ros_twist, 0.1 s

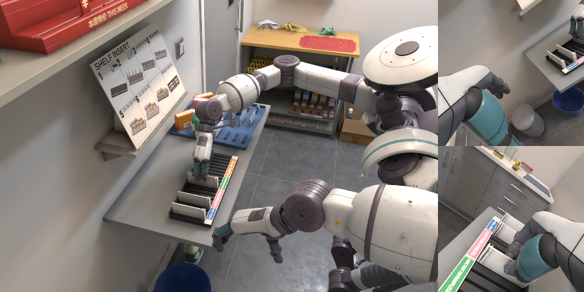R 720 104 81, 0 11 -99, -5 99 11, 0, tips 21 50 153, 30 68 154, 6 68 155. L 439 506 262, 0 0 -100, -100 0 0, 119, tips 22 14 152, 30 -130 154, 6 -130 154. Base. Camera 342 1014 972, 26 -75 -61, -95 -33 0

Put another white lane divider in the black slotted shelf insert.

right_twist: {linear: {x: 0.001, y: 0.000, z: -0.029}, angular: {x: 0.00, y: 0.00, z: 0.00}}
right_gripper: {position: 0.000}
right_thumb: {thumb_x: 0.000, thumb_y: 0.000, thumb_z: 0.000}
right_index: {index_x: 0.000, index_y: 0.000, index_z: 0.000}
right_middle: {middle_x: 0.000, middle_y: 0.000, middle_z: 0.000}
left_twist: {linear: {x: 0.000, y: 0.000, z: 0.000}, angular: {x: 0.00, y: 0.00, z: 0.00}}
left_gripper: {position: 0.119}
left_thumb: {thumb_x: 0.000, thumb_y: 0.000, thumb_z: 0.000}
left_index: {index_x: 0.000, index_y: 0.000, index_z: 0.000}
left_middle: {middle_x: 0.000, middle_y: 0.000, middle_z: 0.000}
cmd_vel: {linear: {x: 0.000, y: 0.000}, angular: {z: 0.00}}
